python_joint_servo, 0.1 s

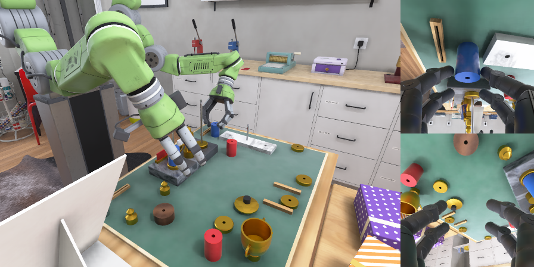R joints 6 -7 50 68 65 -122 -106, 556 -153 159, 23 36 -90, -84 54 0, 53, tips 19 -35 147, 18 35 147, -18 34 146, -18 -35 147. L joints 28 -20 44 70 87 -135 -144, 407 208 64, 7 -61 -79, 99 11 0, 36, tips 18 26 147, 18 -26 147, -18 -26 146, -18 26 147. Torso joints 825. Base. Camera 820 -488 424, -51 74 -45, 83 56 -1
right.servo_j([0.113, -0.122, 0.871, 1.192, 1.136, -2.128, -1.842])
right.gripper.move(0.053)
right.move_thumb(0.019, -0.035, 0.147)
right.move_index(0.018, 0.035, 0.147)
right.move_middle(-0.018, 0.034, 0.146)
right.move_ring(-0.018, -0.035, 0.147)
left.servo_j([0.492, -0.356, 0.771, 1.226, 1.522, -2.359, -2.521])
left.gripper.move(0.036)
left.move_thumb(0.018, 0.026, 0.147)
left.move_index(0.018, -0.026, 0.147)
left.move_middle(-0.018, -0.026, 0.146)
left.move_ring(-0.018, 0.026, 0.147)
torso.move(0.825)
base.move(0.000, 0.000, 0.000)

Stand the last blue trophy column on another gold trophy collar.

right.gripper.move(0.054)
right.move_thumb(0.019, -0.036, 0.147)
right.move_ring(-0.018, -0.034, 0.147)
left.servo_j([0.490, -0.359, 0.774, 1.228, 1.523, -2.359, -2.518])
left.gripper.move(0.028)
left.move_thumb(0.018, 0.024, 0.147)
left.move_index(0.018, -0.023, 0.147)
left.move_middle(-0.018, -0.024, 0.146)
left.move_ring(-0.018, 0.023, 0.147)
